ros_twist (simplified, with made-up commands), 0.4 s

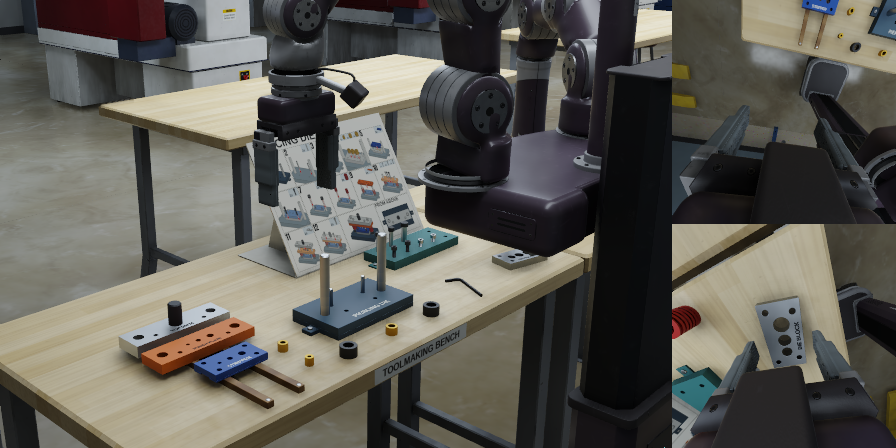R 318 -394 42, 0 1 -100, -97 22 0, 78. L 143 437 390, 0 0 -100, 0 -100 0, 94. Base. Camera -681 1221 736, 66 -68 -33, -72 -69 0

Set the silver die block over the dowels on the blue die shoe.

right_twist: {linear: {x: -0.001, y: 0.002, z: -0.039}, angular: {x: 0.00, y: 0.00, z: 0.00}}
right_gripper: {position: 0.078}
left_twist: {linear: {x: 0.000, y: 0.000, z: 0.000}, angular: {x: 0.00, y: 0.00, z: 0.00}}
left_gripper: {position: 0.094}
cmd_vel: {linear: {x: 0.000, y: 0.000}, angular: {z: 0.000}}
